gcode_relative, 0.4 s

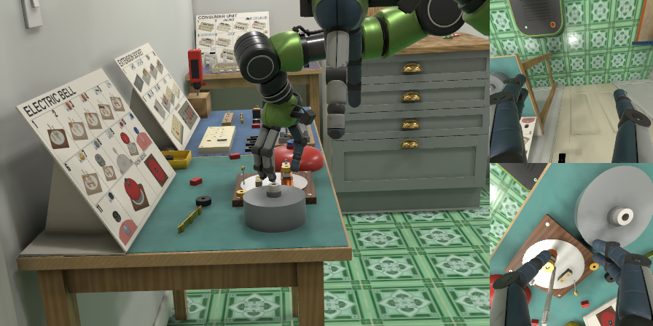R 481 -175 895, 5 5 -100, 67 74 7, 63, tips 0 -40 145, 12 39 147, -12 40 147. L 411 290 1114, 0 0 -100, 17 98 0, 126, tips 0 75 145, 12 -74 147, -12 -74 147. Base. Camera 479 930 1255, 6 -95 -30, -100 -5 -6

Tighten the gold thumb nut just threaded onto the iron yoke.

T1 G91 G1 X-6.0 Y-34.5 Z-2.0 A-1.7 B1.6 C0.7 S31.2
T1 M100 (thumb) 0.0 10.4 0.1
T1 M100 (index) 0.0 -10.6 0.0
T1 M100 (middle) 0.0 -10.6 0.0
T2 G91 G1 X-0.3 Y-0.4 Z0.2
